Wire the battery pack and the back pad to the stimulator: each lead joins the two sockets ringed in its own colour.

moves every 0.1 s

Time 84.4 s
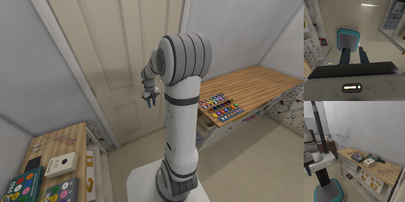C542 R500627370510599486583500556028e515520303 E482543

B515468523
B521469549
R498500500 B527470572
B532472592
R498501500500499500500 B536473608
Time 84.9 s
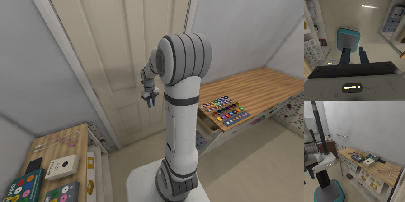C542 R499627370510599486583500556028e513520304 E482543

R499501500 B540476621
B543479631
R498500501 B545481639
B544482644
B544486643
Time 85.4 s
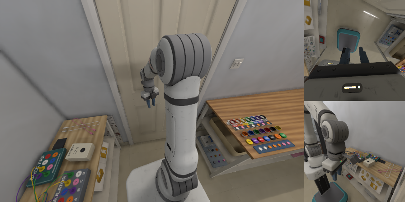C542 R499627370510599486582500557028e513520304 E482543

B543491639
R495502502 B538491638
B534493634
B533500612
R495502502 B528502602
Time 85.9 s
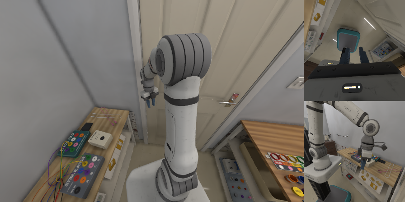C542 R499627370510599486582500557028e514520302 E482543

B523501595
B522507572
R498501502 B517509547
B510507531
hold
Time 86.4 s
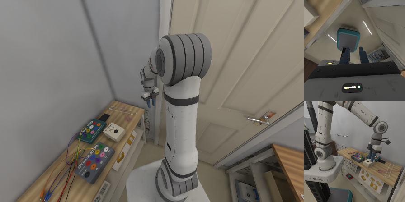C542 R499627370510599486582500557028e514520302 E482543

R502500500500501500500
hold
hold
hold
hold
